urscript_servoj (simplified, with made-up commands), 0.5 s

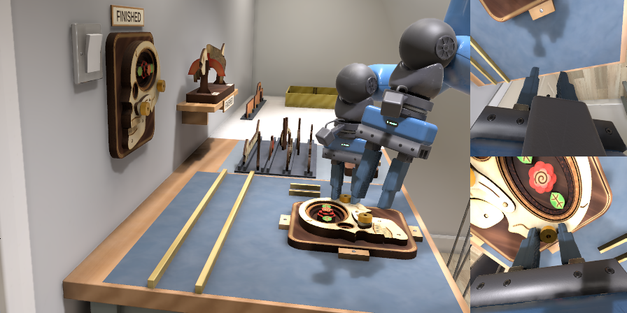R joints -46 14 78 0 -92 163, 384 105 47, 0 0 -100, 90 -44 0, 31. L joints 28 -14 124 0 -94 -149, 364 363 135, 25 12 -96, -83 53 -15, 31. Torso joints 794. Camera 454 1082 371, 15 -95 -25, -99 -17 3
right: servoj([-0.8114, 0.2427, 1.3669, 0.0009, -1.6085, 2.8381])
right: rq_move(172)
left: servoj([0.4821, -0.2488, 2.1639, 0.0061, -1.6350, -2.6034])
left: rq_move(172)
set_torso([0.794])

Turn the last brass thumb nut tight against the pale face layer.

right: servoj([-0.8173, 0.0083, 1.7703, -0.0050, -1.5993, 2.7699])
left: servoj([0.4816, -0.2497, 2.1651, 0.0059, -1.6351, -2.6030])
